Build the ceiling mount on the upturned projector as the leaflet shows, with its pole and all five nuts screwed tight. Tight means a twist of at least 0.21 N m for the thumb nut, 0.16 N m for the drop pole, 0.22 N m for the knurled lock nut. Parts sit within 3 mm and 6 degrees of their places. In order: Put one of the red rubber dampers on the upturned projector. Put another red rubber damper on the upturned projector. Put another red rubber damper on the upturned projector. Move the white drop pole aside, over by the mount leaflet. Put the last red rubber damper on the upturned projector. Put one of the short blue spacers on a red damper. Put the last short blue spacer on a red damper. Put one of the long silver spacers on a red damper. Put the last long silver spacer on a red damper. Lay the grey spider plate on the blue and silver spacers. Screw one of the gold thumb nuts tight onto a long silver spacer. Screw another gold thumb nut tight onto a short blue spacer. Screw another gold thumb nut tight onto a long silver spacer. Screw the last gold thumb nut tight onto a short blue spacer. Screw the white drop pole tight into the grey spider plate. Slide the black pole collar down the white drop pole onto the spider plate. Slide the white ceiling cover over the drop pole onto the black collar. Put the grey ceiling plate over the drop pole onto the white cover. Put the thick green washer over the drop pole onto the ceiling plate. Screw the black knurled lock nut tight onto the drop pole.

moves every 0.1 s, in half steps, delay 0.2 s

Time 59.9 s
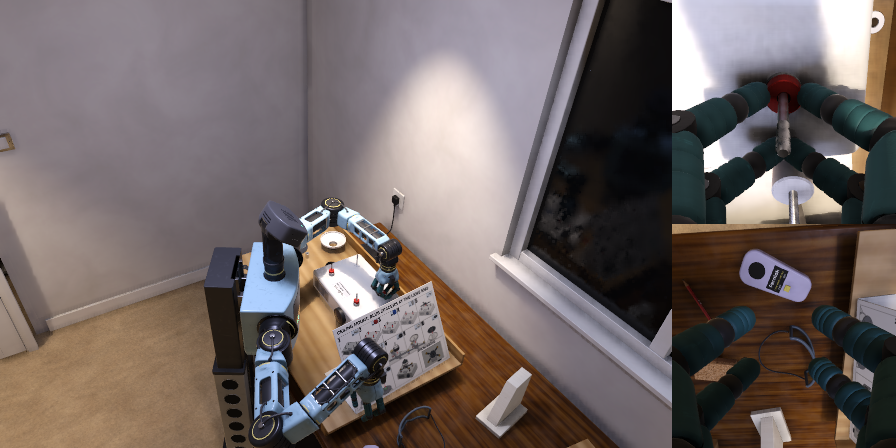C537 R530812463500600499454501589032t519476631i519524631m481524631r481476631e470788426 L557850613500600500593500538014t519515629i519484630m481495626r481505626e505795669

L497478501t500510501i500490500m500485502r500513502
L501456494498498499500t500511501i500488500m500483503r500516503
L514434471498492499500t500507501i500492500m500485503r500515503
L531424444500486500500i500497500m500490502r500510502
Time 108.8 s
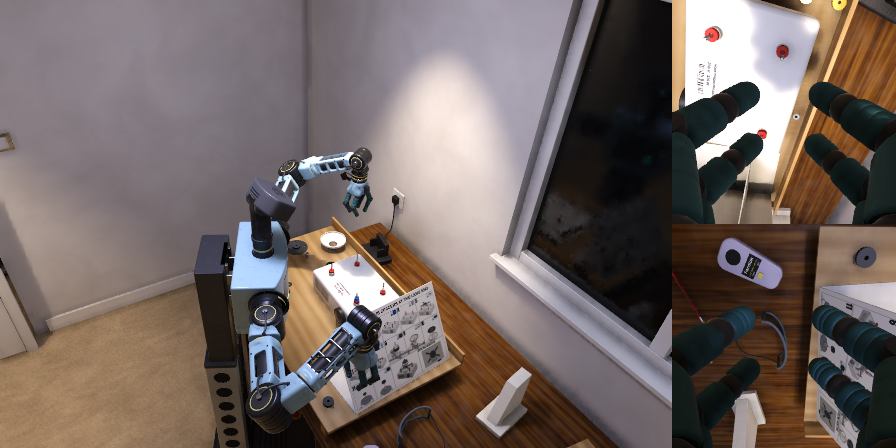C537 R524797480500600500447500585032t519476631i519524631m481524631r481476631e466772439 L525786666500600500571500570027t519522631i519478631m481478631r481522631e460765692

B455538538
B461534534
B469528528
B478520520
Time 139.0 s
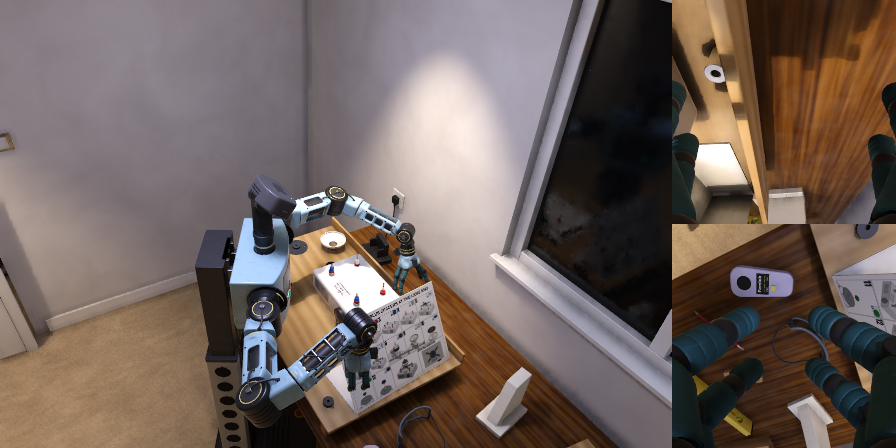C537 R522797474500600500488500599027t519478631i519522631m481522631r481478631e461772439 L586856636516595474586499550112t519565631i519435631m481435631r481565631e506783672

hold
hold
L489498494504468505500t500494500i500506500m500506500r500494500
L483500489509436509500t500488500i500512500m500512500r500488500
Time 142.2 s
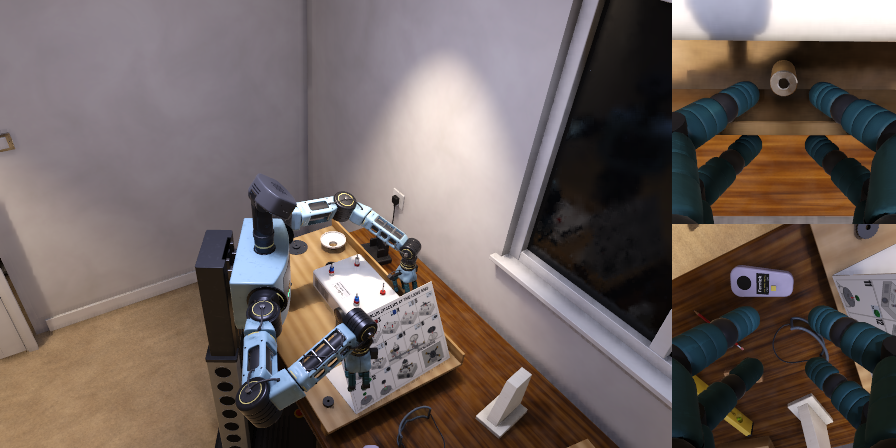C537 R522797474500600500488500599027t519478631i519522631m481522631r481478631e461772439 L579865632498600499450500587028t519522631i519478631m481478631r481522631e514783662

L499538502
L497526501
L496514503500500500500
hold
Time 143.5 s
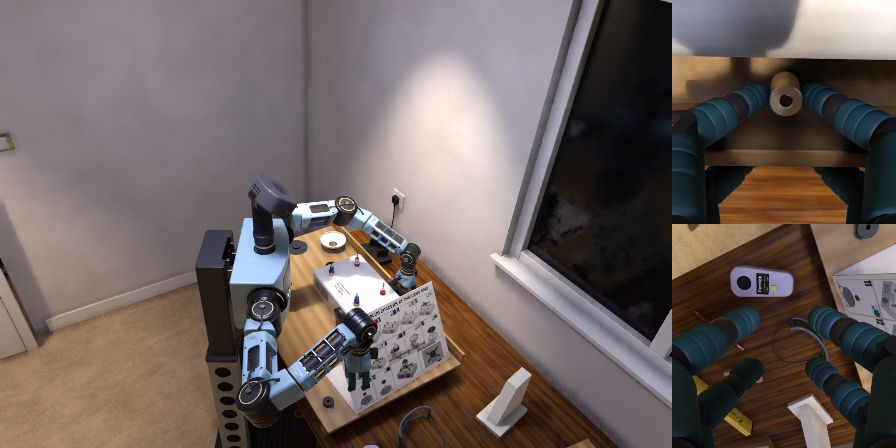C537 R522797474500600500488500599027t519478631i519522631m481522631r481478631e461772439 L579872632497600498449500586016t519517631i519484631m481485630r481515631e515787660

Lt500477488i500533480m500530481r500470481
Lt500480490i500530483m500521487r500479487
Lt500481491i500529484m500520488r500481489
Lt500482492i500529485m500519489r500482489
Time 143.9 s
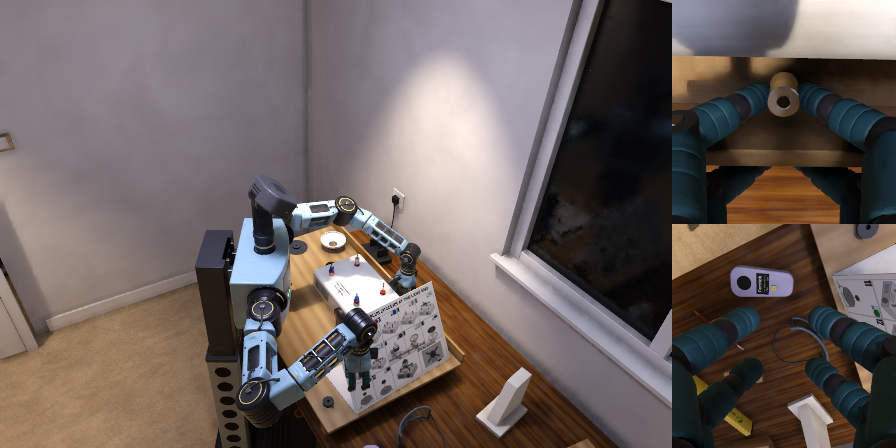C537 R523797474500600500488500599027t519478631i519522631m481522631r481478631e461772439 L579872632497600498449500586010t519513630i519486630m481494627r481505627e515787660

Lt500483492i500528485
Lm500518490r500482490
Lr500483490
Lt500483493i500527486
L497496501t500484493m500517490r500483491
L497482501
L497466501
L497450501i500526487m500516491r500484491
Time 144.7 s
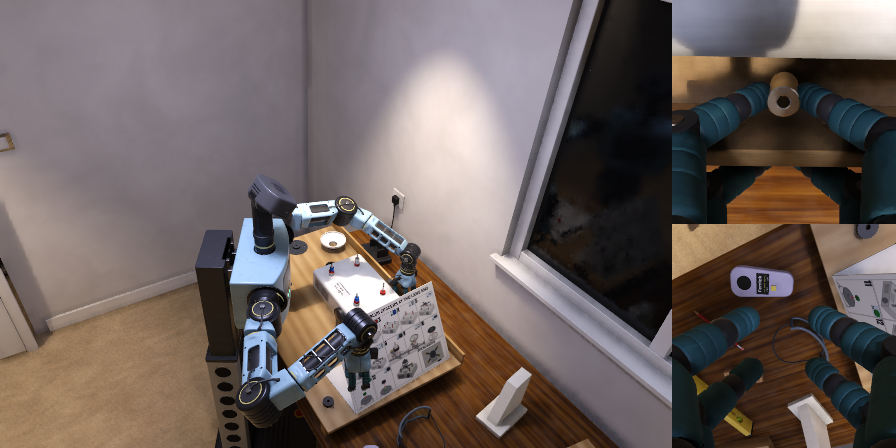C537 R522797474500600500488500599027t519478631i519522631m481522631r481478631e461772439 L579872632497600498449500586011t519513630i519486630m481494628r481505627e515787660

L497440501t500484493i500525487r500485491
L497434501t500485493
L497438501m500515491
L497454501t500485494
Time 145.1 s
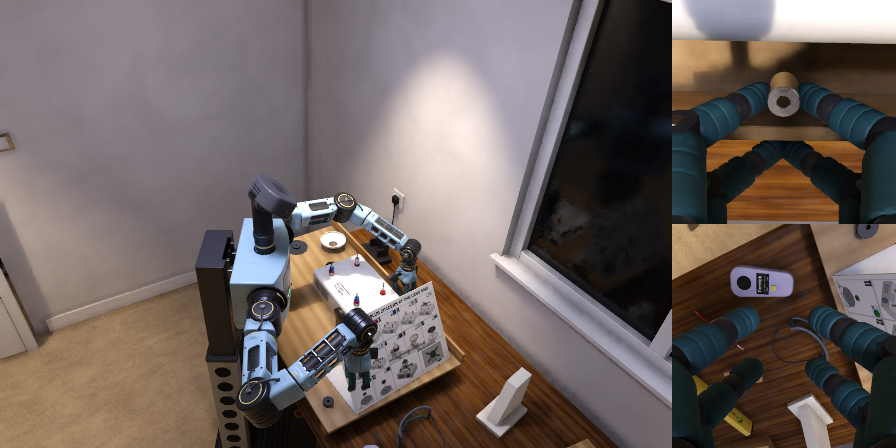C537 R522797474500600500488500599027t519478631i519522631m481522631r481478631e461772439 L579865632498600498449500586011t519513630i519486630m481494628r481505628e514784662

hold
hold
hold
hold
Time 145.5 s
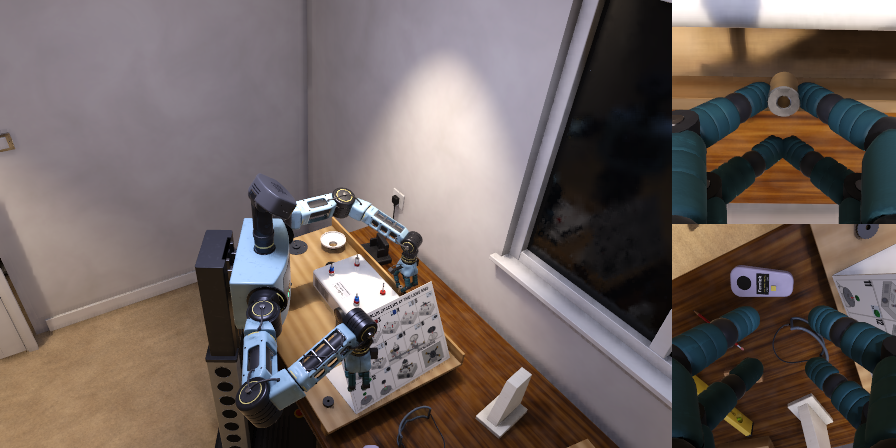C537 R522797474500600500488500599027t519478631i519522631m481522631r481478631e461772439 L579857632498600498450500586011t519513630i519486630m481494628r481505628e513780664

L490482490500512500500i500524488m500515492r500486492
L479462479500528500500
L466436463500554500500
L455418453500578500500
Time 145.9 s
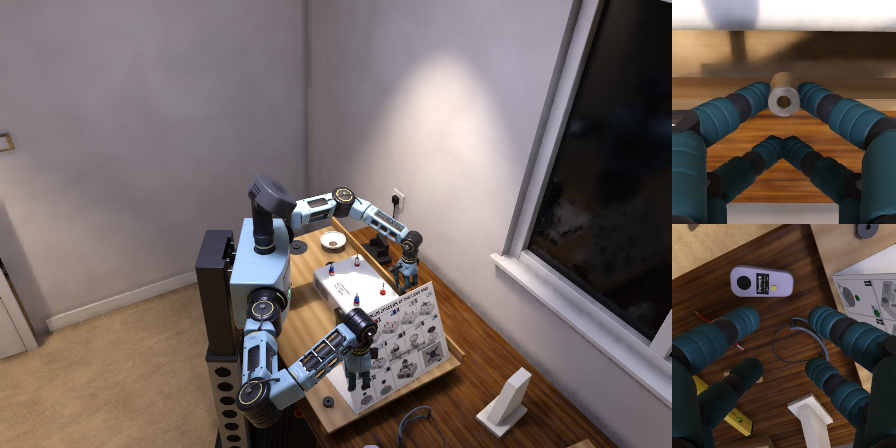C537 R523797474500600500488500599027t519478631i519522631m481522631r481478631e461772439 L578856631497600498452500588011t519513630i519486630m481494628r481505628e513780664

L449406444499596502500
L447402443501606503500
L445402442501604503500
L447410443500598500500e496458500
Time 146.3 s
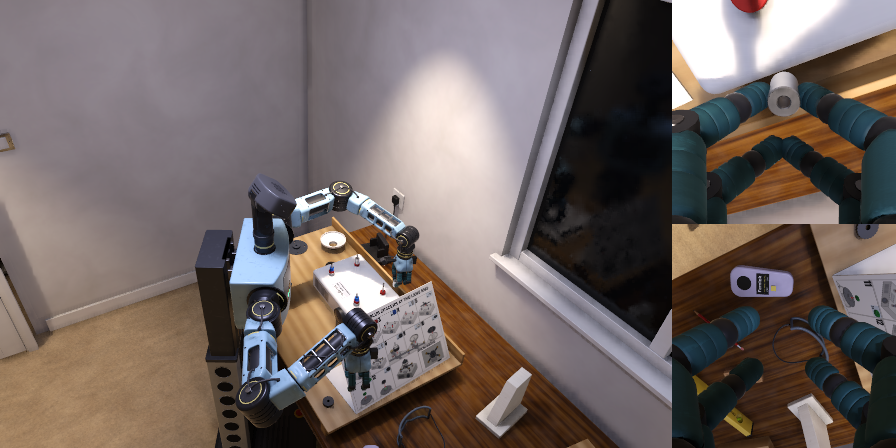C537 R522797474500600500488500599027t519478631i519522631m481522631r481478631e461772439 L571843623497600500493500600011t519513630i519486630m481494628r481505628e511774667

L454446454499576502500
L466482467499552502500
L480504482
L490508492499512502500t500486494m500514492
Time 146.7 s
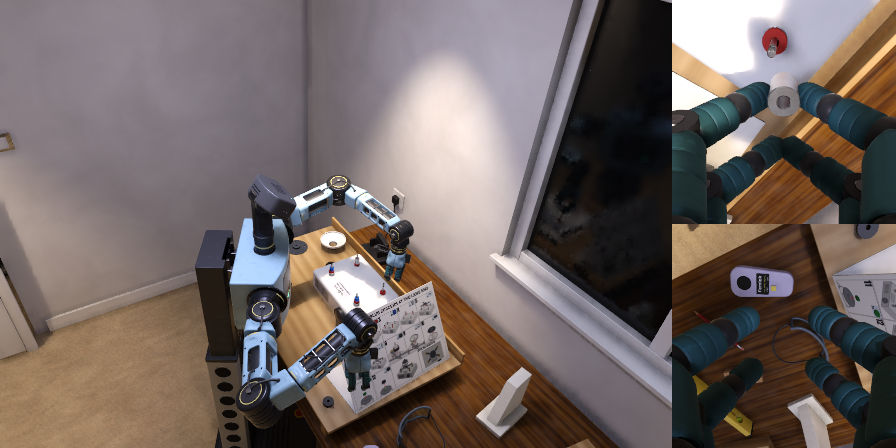C537 R522797474500600500488500599027t519478631i519522631m481522631r481478631e462772439 L564830615498600501542500591011t519513630i519486630m481494628r481505628e510768668

hold
hold
hold
hold
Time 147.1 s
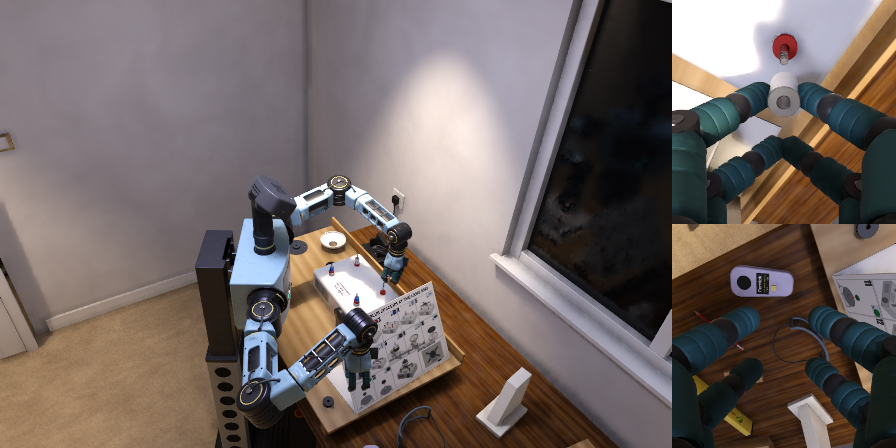C537 R523797474500600500488500599027t519478631i519522631m481522631r481478631e462773439 L562831613497600501549501587011t519514630i519486630m481494628r481505628e510768667

L487502507
L480504512501500498500
L480508512
L486510508
L494514503
L497516501
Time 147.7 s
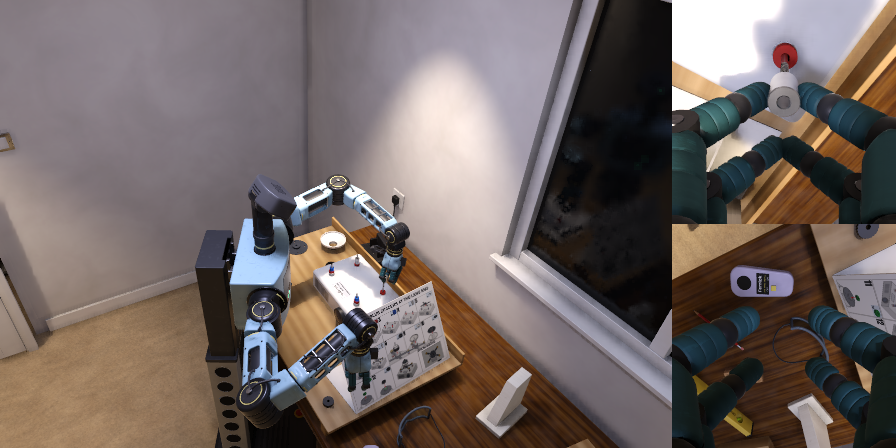C537 R523797474500600500488500599027t519478631i519522631m481522631r481478631e462773439 L560832614497600501549500587011t519514630i519486630m481494628r481505628e509768669

L498520499
L497524501
L497540501500500500500
L496552503
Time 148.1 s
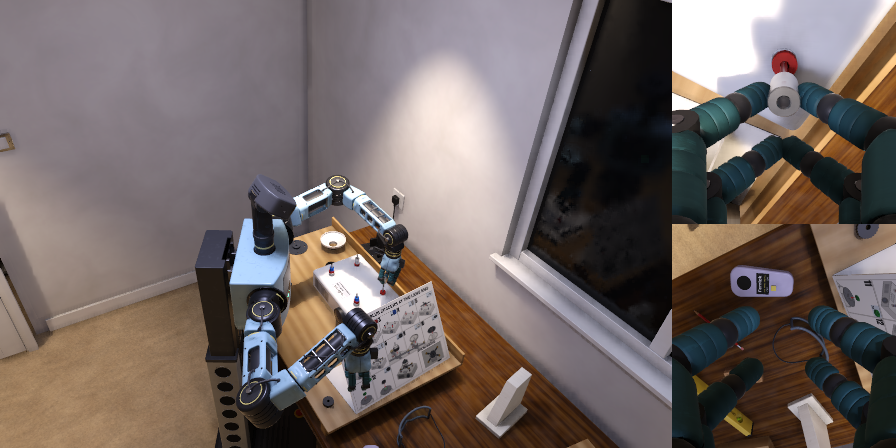C537 R523797474500600500488500599027t519478631i519522631m481522631r481478631e462773439 L560835614497600502549500587011t519514630i519486630m481494628r481505628e509769669

L498552504
L499542502
L497528501
L497518501
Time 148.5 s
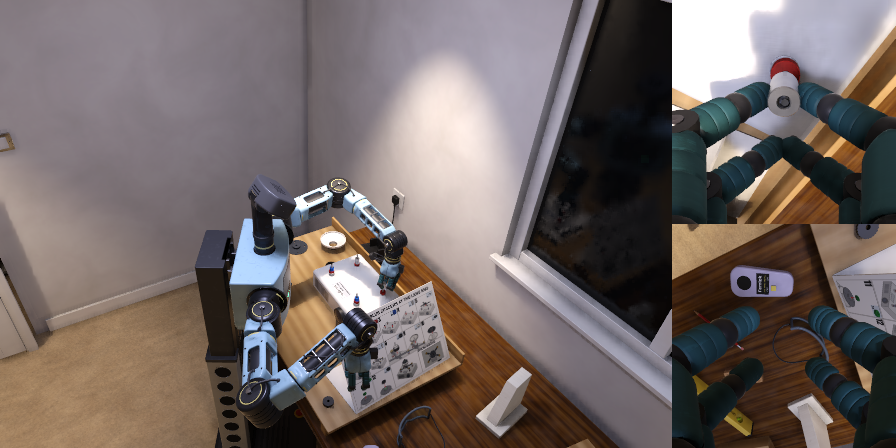C537 R522797474500600500488500599027t519478631i519522631m481522631r481478631e462773439 L559842614497600502549500587011t519514630i519486630m481494628r481505628e510772669

hold
hold
hold
Lt500489496i500519491m500511494r500490494
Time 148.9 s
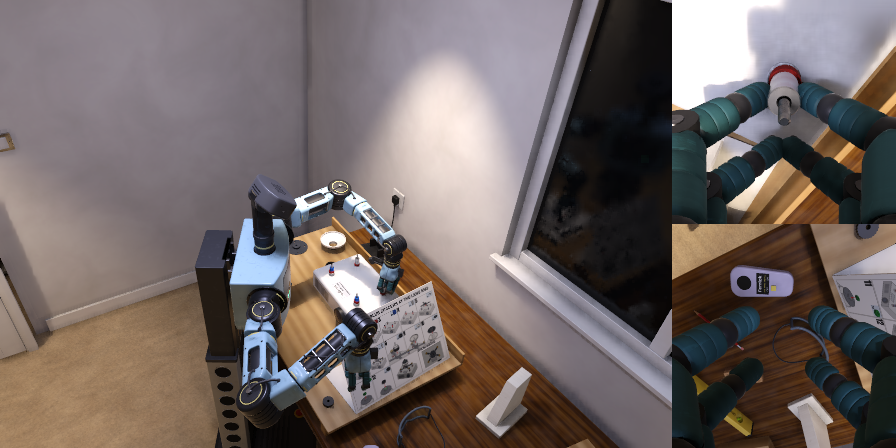C537 R522797474500600500488500599027t519478631i519522631m481522631r481478631e462773439 L559846614497600502549500587011t519514630i519486630m481494628r481505628e510774668

L499498502500498500500t500496499i500507498m500504499r500496499
Lt500501500i500499500m500499500r500501500
L497494501500500500500t500503500i500497500m500497500r500503500
L496474503t500505500i500495500m500495500r500505500
L491448509t500507500i500493500m500490502r500511502
L471420532t500505500i500495500m500489502r500512502
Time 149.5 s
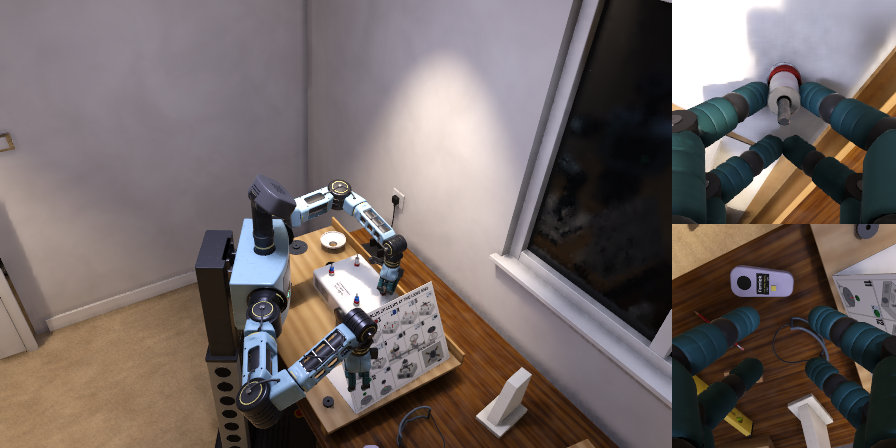C537 R522797474500600500488500599027t519478631i519522631m481522631r481478631e462773439 L560846614497600502549500587015t519516631i519484631m481492628r481507628e510774668

L449404559498500499500m500491502r500510502
L427398583m500494501r500507501
L415400597498500499500r500504501
L410404606
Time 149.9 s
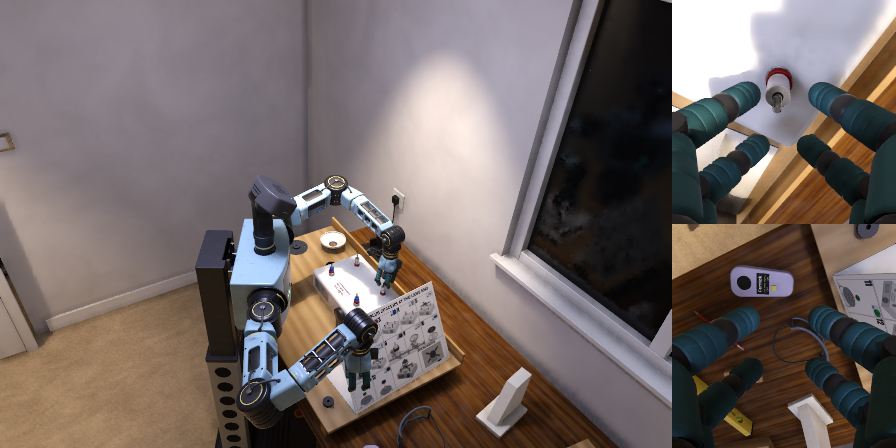C537 R523797474500600500488500599027t519478631i519522631m481522631r481478631e462773439 L556835618498600502549500587027t519522631i519478631m481482630r481518630e505770673

L407406606500500500500
L407406606500500500500
L407408606
L408408605
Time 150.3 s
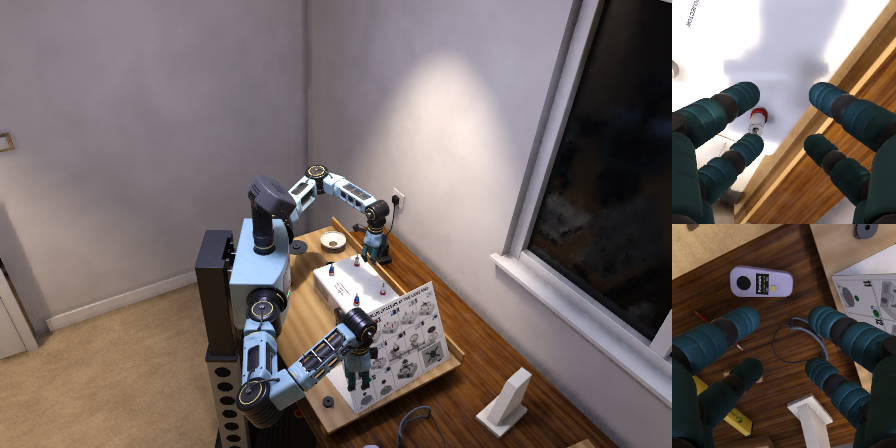C537 R522797475500600500488500599027t519478631i519522631m481522631r481478631e462773439 L543819634500600500549500587028t519522631i519478631m481479631r481521631e487768687

L411414599
L423426586501500503500
L440442567
L463464542
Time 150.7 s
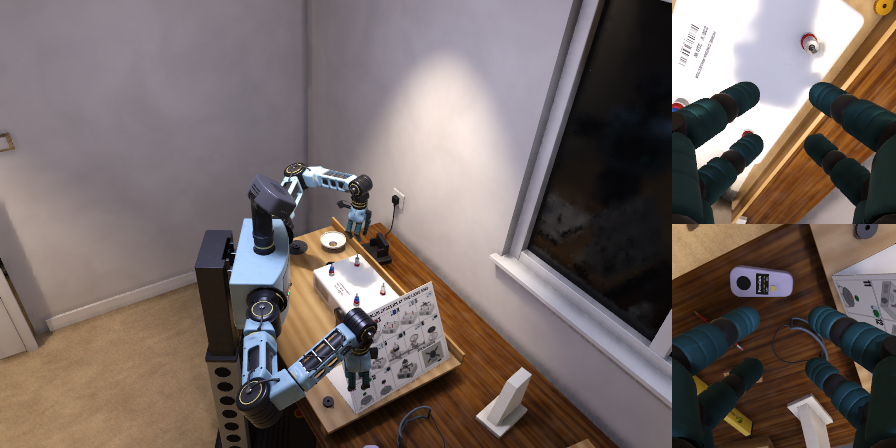C537 R522797475500600500488500599027t519478631i519522631m481522631r481478631e462773439 L528804651501600500549500587028t519522631i519478631m481479631r481521631e468771693

hold
L492494507502500501500
hold
hold
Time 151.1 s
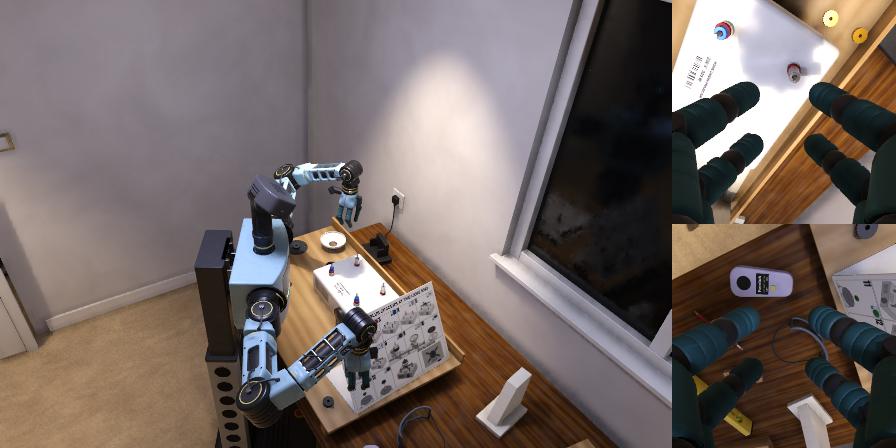C537 R522797475500600500488500599027t519478631i519522631m481522631r481478631e462773439 L521797660500600500549500587028t519522631i519478631m481479631r481521631e460773694

hold
hold
hold
B500500504
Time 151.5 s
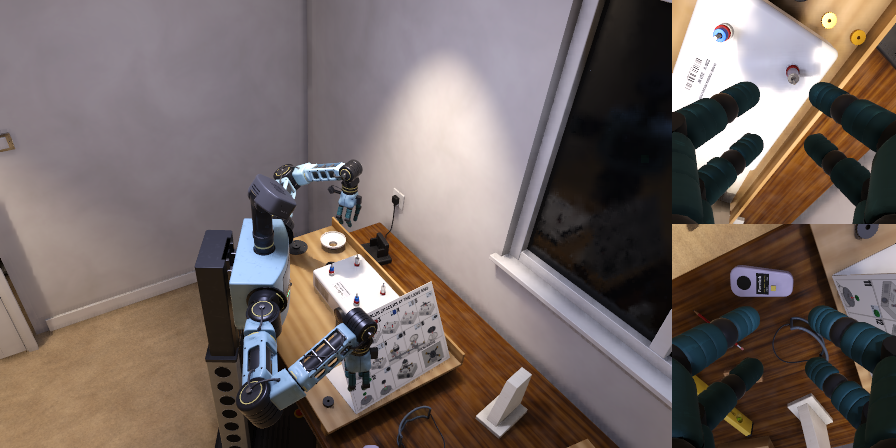C537 R522797475500600500488500599027t519478631i519522631m481522631r481478631e462773439 L521797660500600500549500587028t519522631i519478631m481479631r481521631e460773694

B499501511
B498502520
B497503528
B496504535
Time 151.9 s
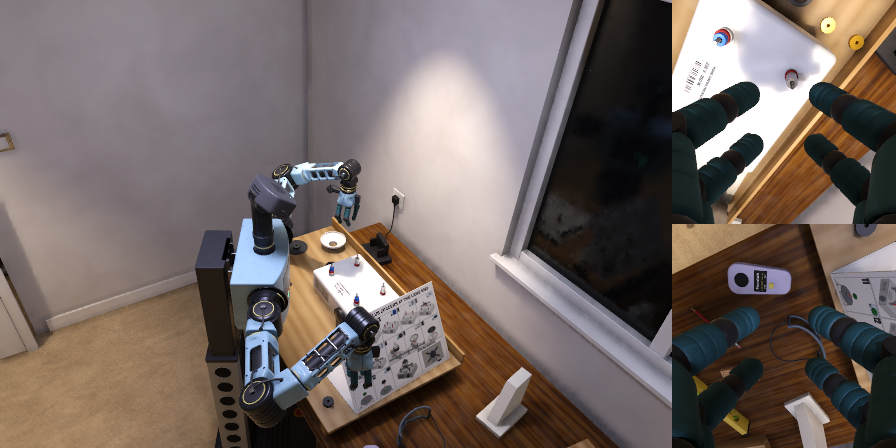C537 R524797476500600500486500599027t519478631i519522631m481522631r481478631e464773440 L519797661500600500547500588028t519522631i519478631m481479631r481521631e458773695

B495504543
B494505550
B494505557
B493506562
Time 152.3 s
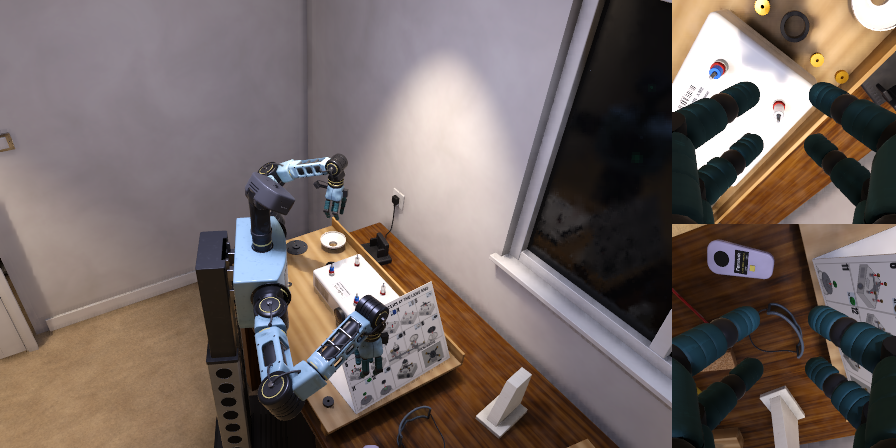C537 R532797488500600500475500597027t519478631i519522631m481522631r481478631e474773444 L506797672500600500537500593028t519522631i519478631m481479631r481521631e444773697

B493506568
B492507573
B491507577
B491507580
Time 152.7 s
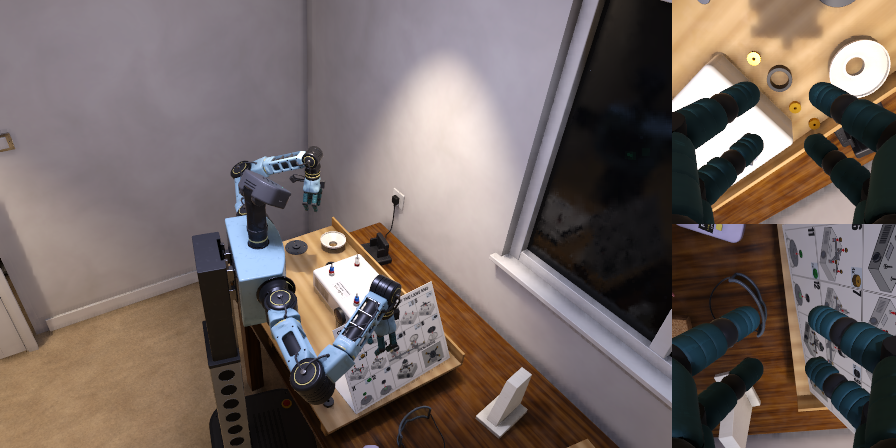C537 R542797510500600500457500590027t519478631i519522631m481522631r481478631e493773455 L482797685500600500519500598028t519522631i519478631m481479631r481521631e417773698

B491507582
B491508584
B490508585
B490508586
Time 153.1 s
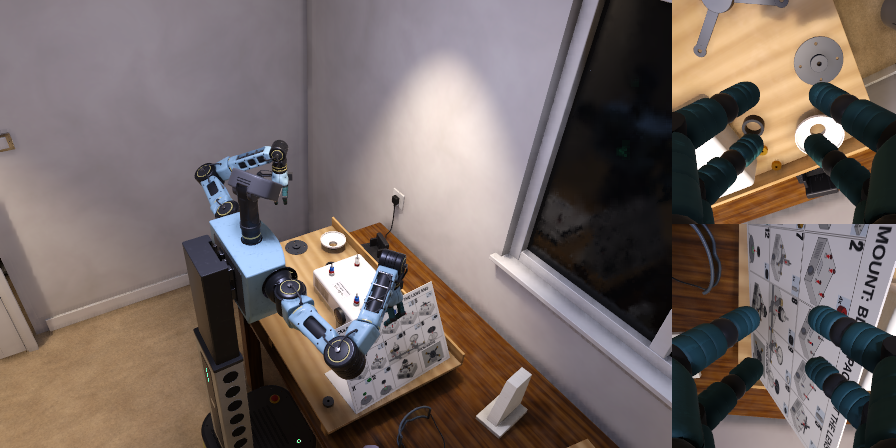C537 R548797538500600500437500577027t519478631i519522631m481522631r481478631e514773473 L448797694500600500495500600028t519522631i519478631m481479631r481521631e383773693

B491508585
B491508583
B491507580
B491507577
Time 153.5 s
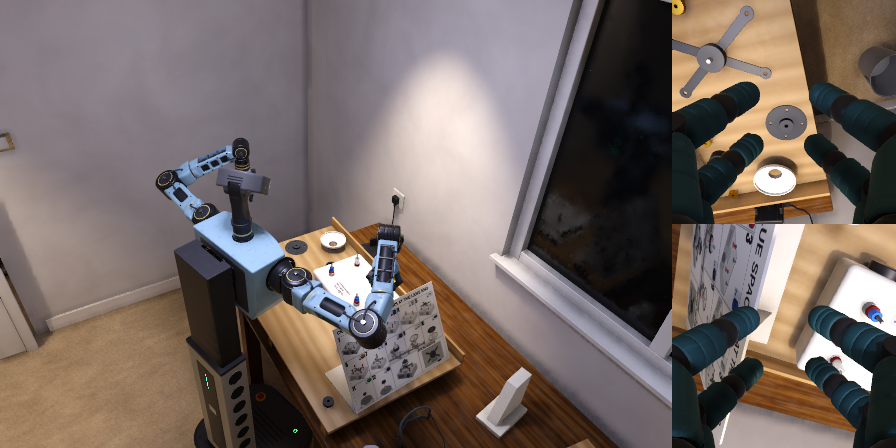C537 R548797570500600500419500559027t519478631i519522631m481522631r481478631e530773498 L412797696500600500470500596028t519522631i519478631m481479631r481521631e349773678

B492507574
B492506569
B493505564
B494505558
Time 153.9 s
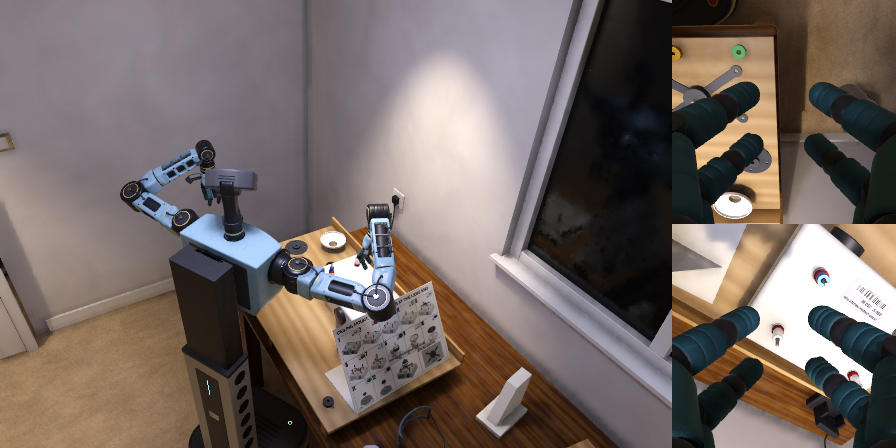C537 R540797597500600500408500540027t519478631i519522631m481522631r481478631e540773524 L380797689500600500450500586028t519522631i519478631m481479631r481521631e322773657

B495505551
B495505544
B496504537
B497503529
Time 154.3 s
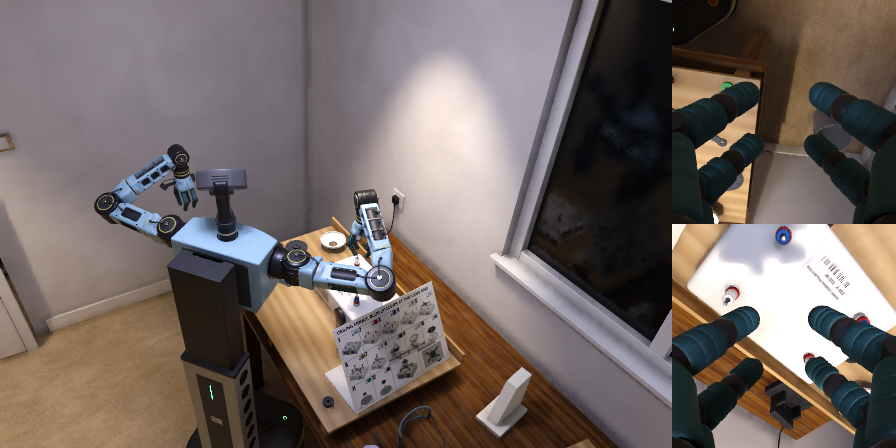C537 R532797615500600500403500524027t519478631i519522631m481522631r481478631e543773544 L358797680500600500436500577028t519522631i519478631m481479631r481521631e306773638

B498502521
B498501513
hold
hold
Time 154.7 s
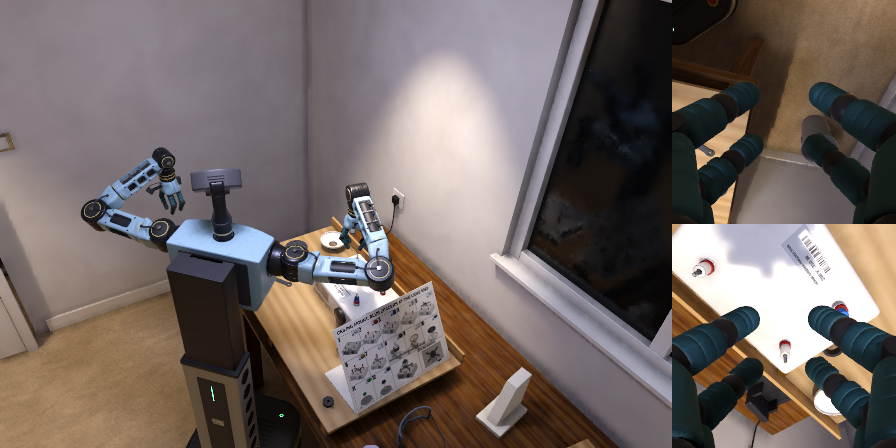C537 R526797624500600500401500516027t519478631i519522631m481522631r481478631e543773555 L348797674500600500430500572028t519522631i519478631m481479631r481521631e298773627

hold
hold
hold
R496500499t500498500i500502500m500502500r500498500
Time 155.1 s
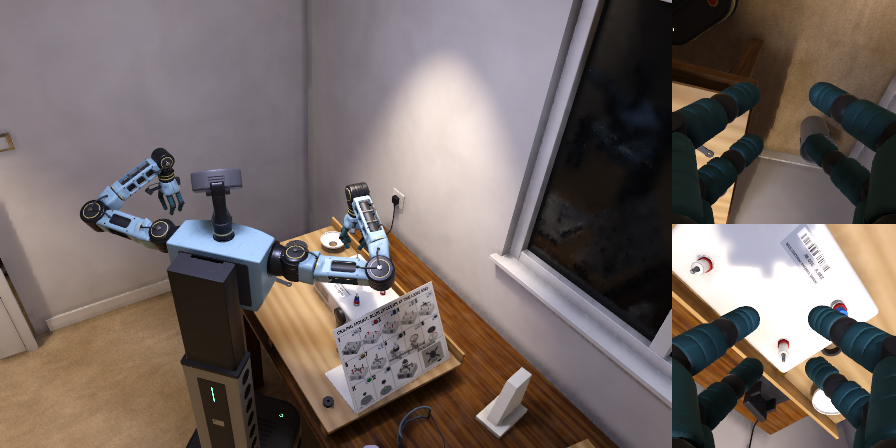C537 R526797624500600500401500516027t519478631i519522631m481522631r481478631e543773556 L347797674500600500430500571028t519522631i519478631m481479631r481521631e297773625

R478510507t500486500i500513500m500513500r500486500
R455524517500498500500t500485500i500515500m500515500r500485500
R425542532
R400554543500496500500r500494500
R382564551502496502500
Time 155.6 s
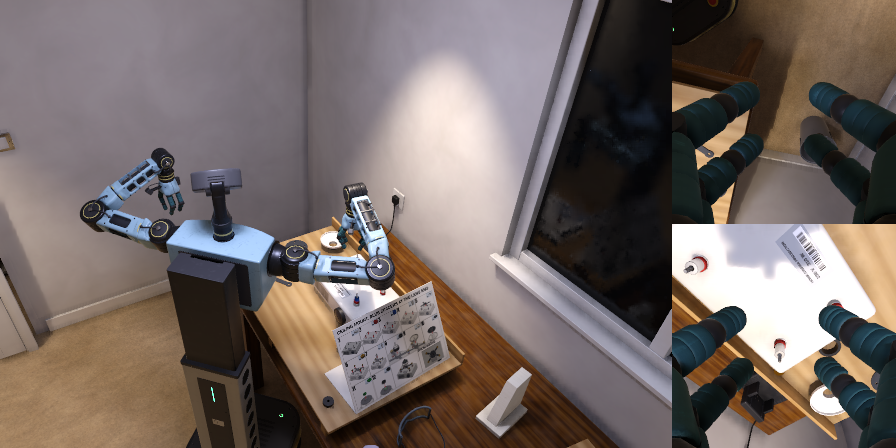C537 R523799625500600500401500516047t519468631i519531631m481531631r481469631e543773558 L347797674500600500430500571028t519522631i519478631m481479631r481521631e297773625

R373568553502494502500
R369570554502494502500
R367572554502492502500e483518629
R366572556502492502500
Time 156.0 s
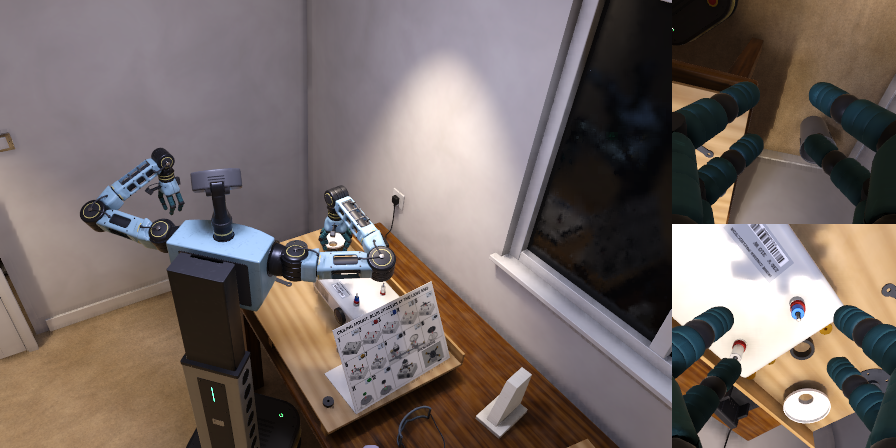C537 R506808633501600500401501513057t519463631i519537631m481537631r481463631e544774571 L347797674500600500430500571028t519522631i519478631m481479631r481521631e297773625

R366572556502492502500
R366572556502492502500
R366572556
R366572556504494501500
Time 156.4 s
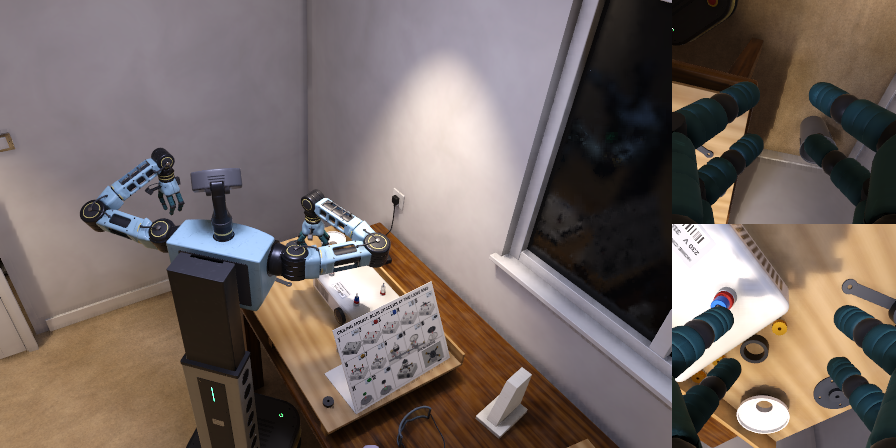C537 R485820643501600499400501509058t519463631i519537631m481537631r481463631e541777593 L347797674500600500430500571028t519522631i519478631m481479631r481521631e297773625

R367572554504494501500e411534613
R367572554504492501500e401530605
R369572554502492502500
R373574553
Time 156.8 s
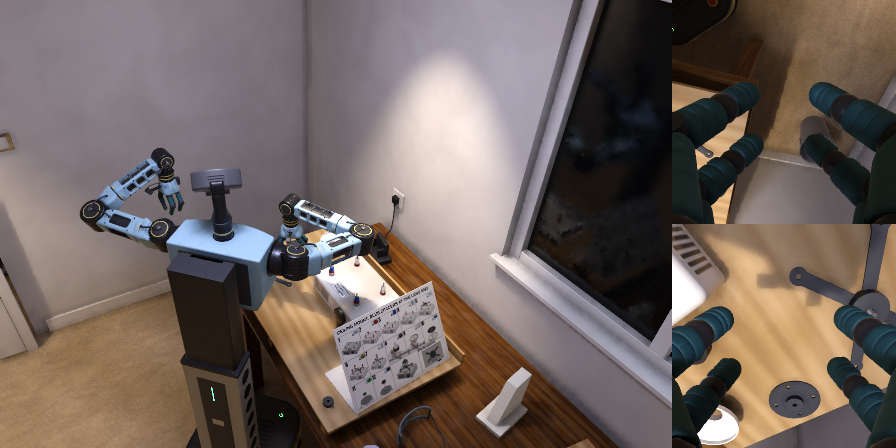C537 R464832652501600499400501506058t519463631i519537631m481537631r481463631e528784613 L347797674500600500430500571028t519522631i519478631m481479631r481521631e297773625

R385576548503496503500
R416576534504496501500
R450568520
R480548508
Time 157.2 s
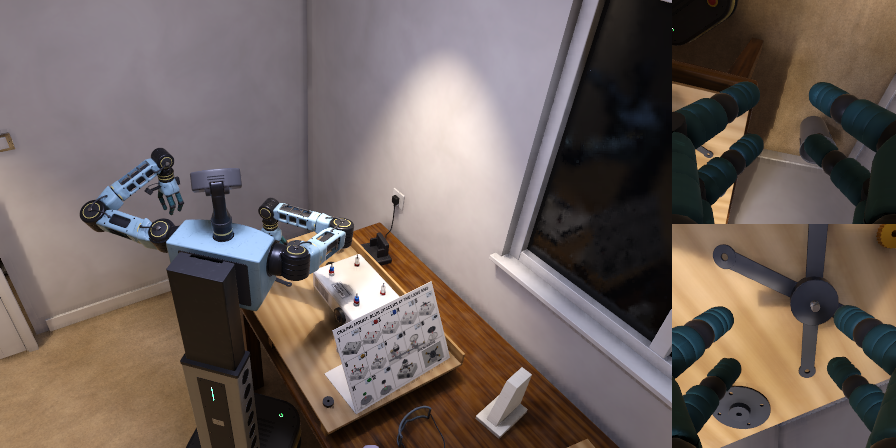C537 R443844661501600498400501502058t519463631i519537631m481537631r481463631e511789628 L347797674500600500430500571028t519522631i519478631m481479631r481521631e297773625

hold
hold
hold
hold
